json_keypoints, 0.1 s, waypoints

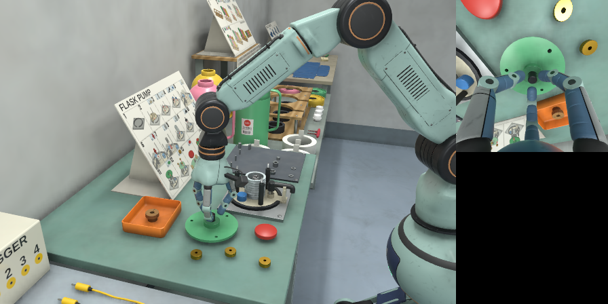R 481 164 53, 0 0 -100, 81 58 0, 26, tips 0 -21 147, 18 10 147, -18 10 147. Base. Camera 222 915 568, 26 -87 -41, -96 -29 1
{"arm": {"points": [480.2, 164.7, 173.2, 462.2, 150.9, 53.2, 499.4, 177.6, 53.2], "thumb": [0.0, -21.2, 146.6], "index": [17.9, 10.3, 146.8], "middle": [-18.0, 10.3, 146.9]}, "base": [0.0, 0.0, 0.000]}

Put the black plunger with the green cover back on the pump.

{"arm": {"points": [480.2, 165.0, 166.6, 461.9, 151.2, 46.6, 499.3, 178.1, 46.6], "thumb": [0.0, -21.0, 146.8], "index": [18.3, 10.4, 146.9], "middle": [-19.0, 11.1, 146.6]}, "base": [0.4, 0.4, 0.000]}
